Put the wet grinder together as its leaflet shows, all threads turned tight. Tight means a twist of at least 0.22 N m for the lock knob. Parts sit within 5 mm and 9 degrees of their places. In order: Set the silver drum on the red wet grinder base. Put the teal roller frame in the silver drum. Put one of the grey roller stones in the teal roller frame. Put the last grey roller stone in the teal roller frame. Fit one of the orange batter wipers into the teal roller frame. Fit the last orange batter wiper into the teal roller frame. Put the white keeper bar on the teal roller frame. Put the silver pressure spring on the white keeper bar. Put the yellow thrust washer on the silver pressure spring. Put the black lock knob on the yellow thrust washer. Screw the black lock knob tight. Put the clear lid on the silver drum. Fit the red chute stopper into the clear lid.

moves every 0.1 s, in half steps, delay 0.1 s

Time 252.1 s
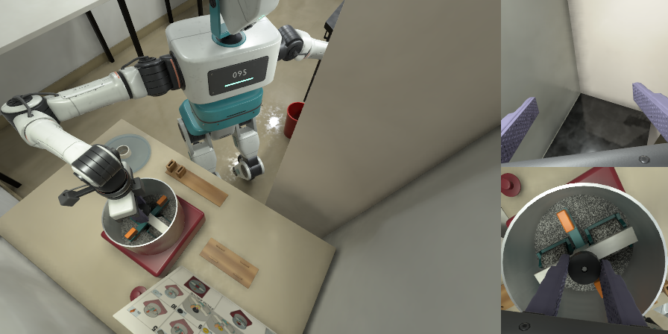C561 R437668302499600500464500593041e378619344 L617625388493552415400494505128e608654483

R501500498501502498510
hold
hold
hold
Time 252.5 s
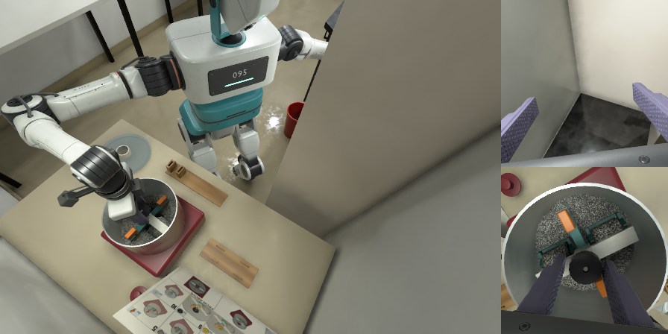C561 R437668302500600500464500593051e378619344 L617625388493552415400494505128e608654483

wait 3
R500494500
R500472500e503486499
R500450500
R500440500
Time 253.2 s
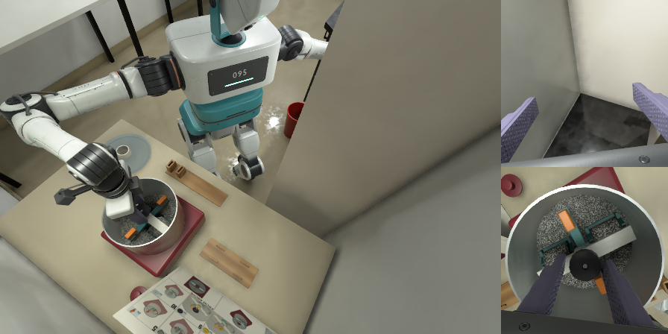C561 R437664302500600500464500593051e378618344 L617625388493552415400494505128e608654483

R500446500
R500468500
hold
hold
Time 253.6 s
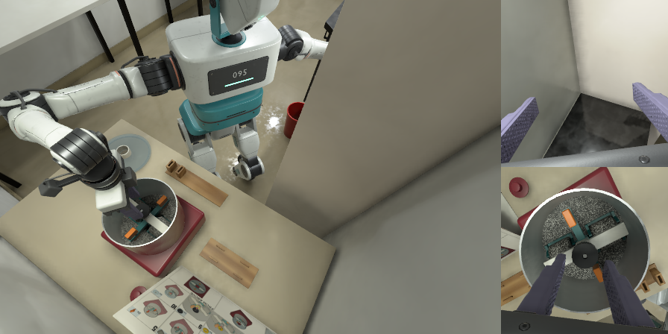C561 R437655302500600500464500593051e380615342 L617625388493552415400494505128e608654483

hold
B497500498
B489500492
B477500483
R498498503 B466501473
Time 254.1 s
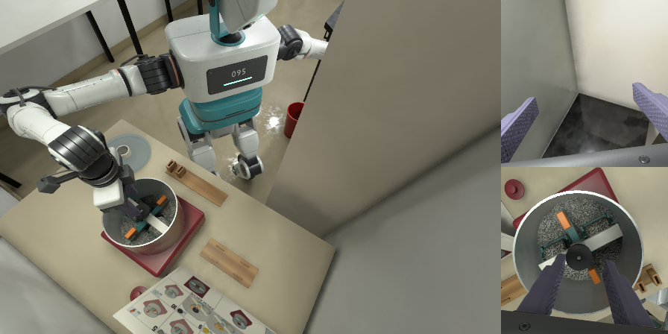C561 R434655305500600501466499594051e378615345 L615625388492552415400494506128e608654483

R495498504 L496498503 B456502465
B448502459
B441502455
L499498502 B437502451
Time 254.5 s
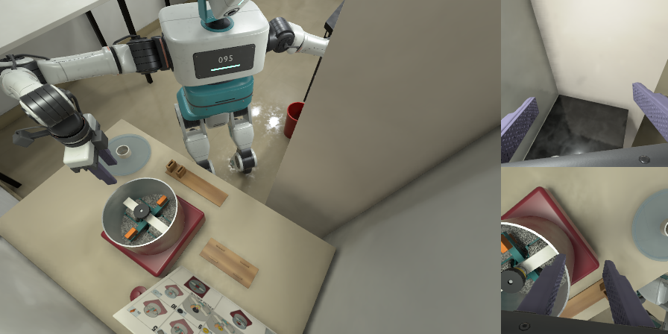C561 R411655330500600501477499597051e362615372 L601625393482552416402494517128e605654487

B435503449
B436503450
B438503452
L501500498 B443503455
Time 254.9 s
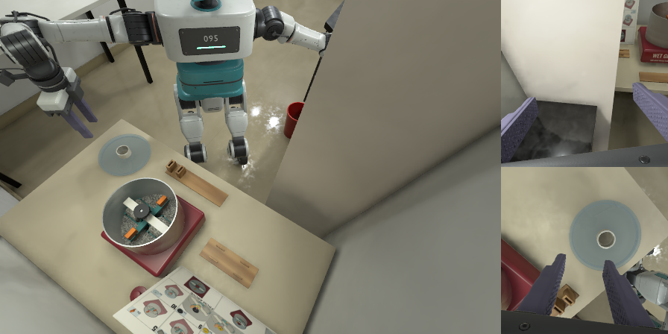C561 R385655368501600500492500600051e343615417 L582625402470552420405494532128e600654494

B450502460
B458501467
L501502498 B468501475
B479501483
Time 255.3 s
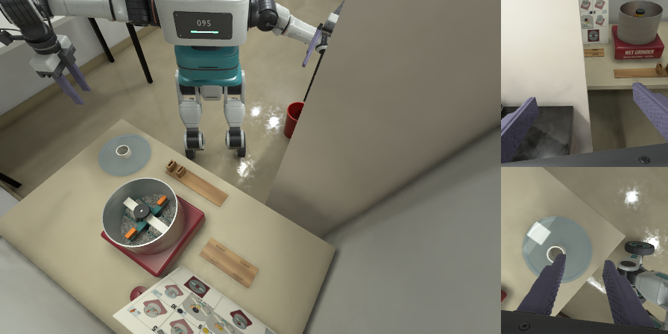C561 R370655399501600500503500600051e333615455 L569625410461552424410494542128e598654500

R505500496 L503502499 B490500492
R503502495
hold
hold
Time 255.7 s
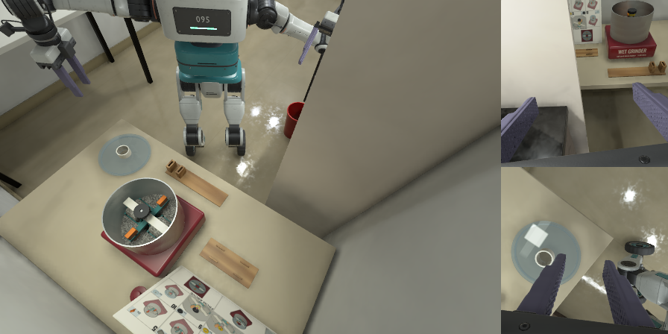C561 R368655405500600500505500600051e332615465 L567625412459552425411494544128e597654502

hold
R505510496497492505521
R509522489494484510500
R512532484492478514500
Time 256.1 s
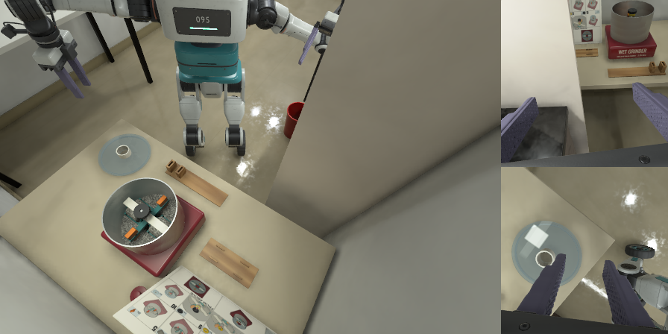C561 R369657404498600499501501600051e332615464 L567625411459552425411494544128e597654502

R515538481488474516500
R515540481487474518500
R516540479489472519500
R516538479490472517500
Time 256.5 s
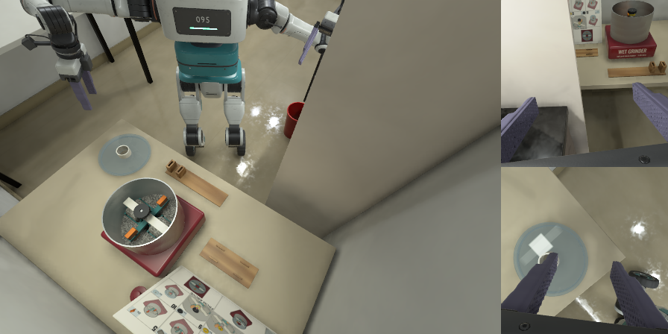C561 R371665400486598490482508598072e332615462 L567625412459552425411494544128e597654502

R516538479488472516500
R515538477487472518500
R517540478489472519500
R517540478489472519500
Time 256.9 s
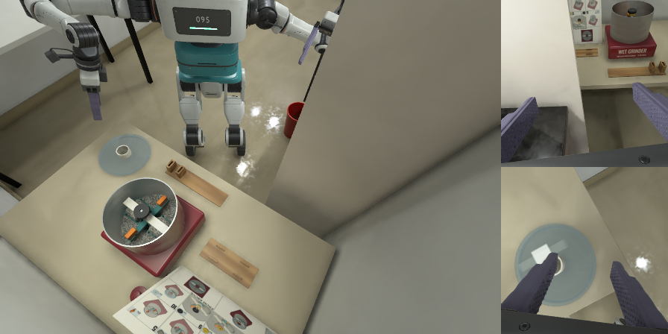C561 R375673395475594478460511591072e334616459 L567625412459552425411494544128e597654502

R517538478487472518500
R519538479488472516500
R519538479490472517500e513500477
R519538479489472519500
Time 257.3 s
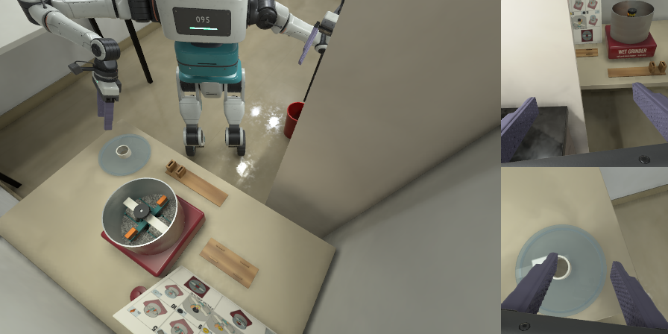C561 R379682390469588464440511579072e336617454 L567625412459552425411494544128e597654502

R519536479487472518500
R519538479488472516500
R519538479490472517500
R521536479489472519500
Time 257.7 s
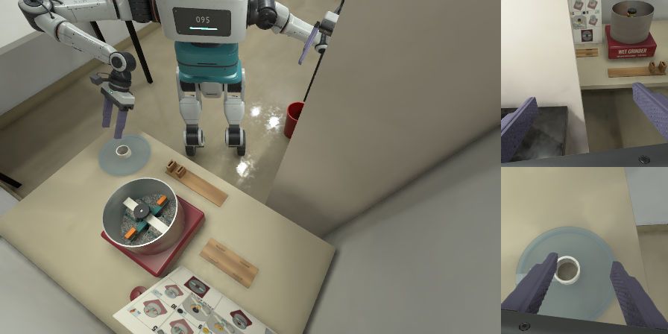C561 R382689386466581452425508566072e339619449 L567625412459552425411494544128e598654502

R521534479488474516500
R517530482490478513500
R512522486494484510500
R507510492497490505500
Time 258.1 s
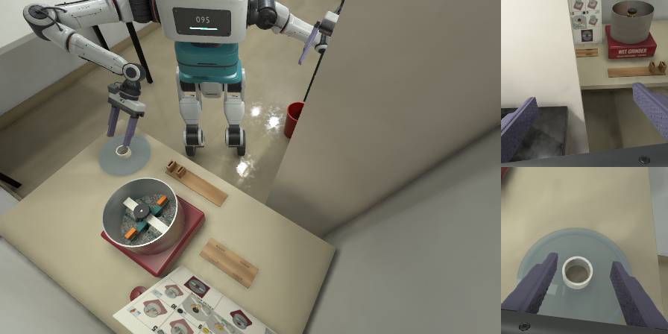C561 R387697381467572439413501549072e342622443 L567625411459552425411494544128e598654502

hold
hold
hold
hold
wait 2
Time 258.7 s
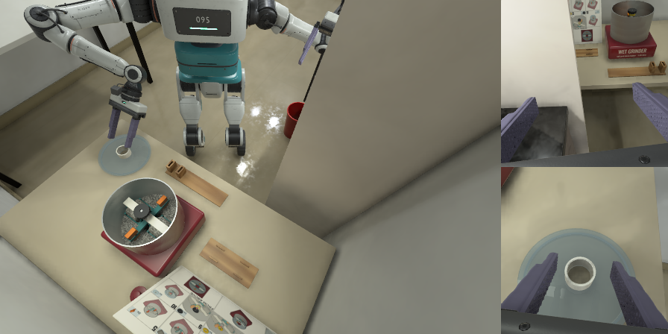C561 R387698381468571437411500546072e342623443 L567625411459552425411494544128e598654502

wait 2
R501520494e509500489
R501540487499500502500
R495550484
R493550484
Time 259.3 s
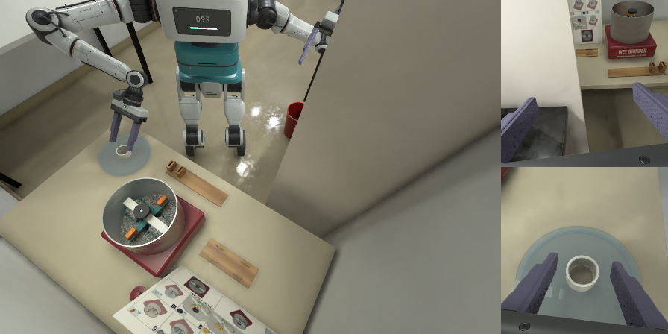C561 R387704379467570437411500546072e344624441 L567625411459552425411494544128e597654502

R495542488
R497530494
R499514497
R500504500
